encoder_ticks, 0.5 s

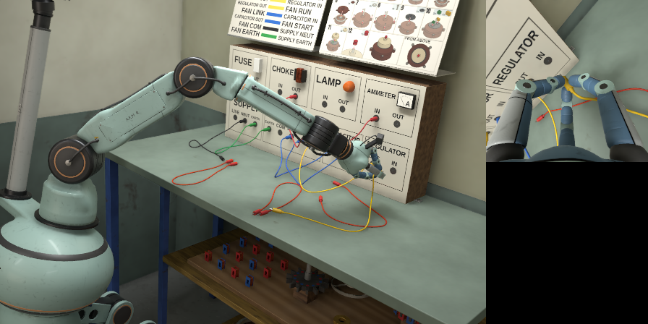R joints 48 38 70 82 32 68, 615 -498 107, 82 -23 -52, -56 -25 -79, 8, tips 0 -12 145, 10 6 145, -10 6 145. Torso joints 101. Base. Camera -693 -1259 630, 67 66 -34, 72 -69 7
2588,2477,2845,2980,2412,2819,8,0,-12,145,10,6,145,-10,6,145,101,0,0,2048

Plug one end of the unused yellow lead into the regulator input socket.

2552,2557,2700,2877,2411,2936,4,0,-11,144,-8,3,135,9,3,134,101,0,0,2048
